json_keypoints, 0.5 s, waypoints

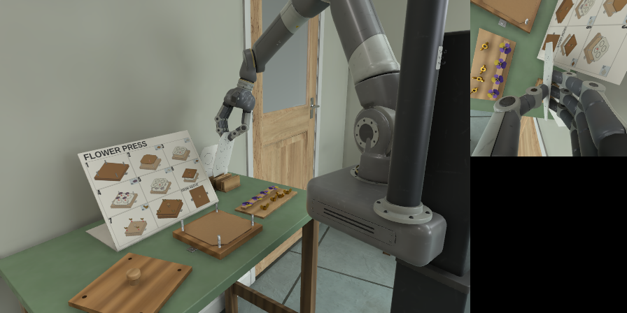R 640 39 1053, 18 31 -93, 78 54 32, 0, tips 0 -11 175, 30 9 177, 0 9 177, -30 7 178. Base. Camera -293 671 1279, 79 -55 -27, -58 -81 -3
{"arm": {"points": [619.0, 2.5, 1165.5, 632.5, 33.9, 1050.0, 648.1, 44.7, 1056.5], "thumb": [0.0, -11.2, 175.3], "index": [30.3, 9.4, 177.4], "middle": [0.0, 8.7, 177.1], "ring": [-30.3, 7.4, 178.1]}, "base": [0.0, 0.0, 0.000]}

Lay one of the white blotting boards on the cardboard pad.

{"arm": {"points": [540.2, 29.3, 1133.1, 547.3, 98.4, 1034.8, 555.3, 112.0, 1047.0], "thumb": [0.0, 6.4, 166.5], "index": [30.3, 1.2, 173.5], "middle": [0.0, 0.9, 173.7], "ring": [-30.3, -4.1, 172.9]}, "base": [-0.1, 0.0, 0.000]}
